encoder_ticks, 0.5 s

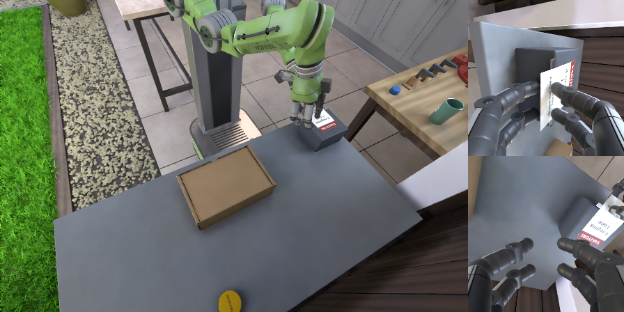R joints -15 6 57 57 139 133 30, 583 -25 989, 21 20 -96, -49 87 8, 28, tips 19 -22 146, 18 22 147, -18 22 147, -18 -22 146. L joints -23 -39 28 106 138 51 20, 485 112 877, 85 -1 -53, 53 -1 85, 11, tips 18 12 147, 18 -15 146, -18 -16 146, -18 15 146. Torso joints 732. Base. Camera 852 -419 1449, -46 27 -85, 47 88 2
1877,2115,2701,2697,3633,3565,2393,28,19,-22,146,18,22,147,-18,22,147,-18,-22,146,1781,1608,2371,3258,3622,2628,2278,11,18,12,147,18,-15,146,-18,-16,146,-18,15,146,732,0,0,2048

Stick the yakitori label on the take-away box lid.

1877,2116,2700,2697,3633,3565,2393,28,19,-22,146,18,21,146,-18,22,147,-18,-21,146,1781,1608,2371,3258,3623,2627,2278,0,18,9,147,18,-6,147,-18,-7,146,-18,5,147,732,0,0,2048
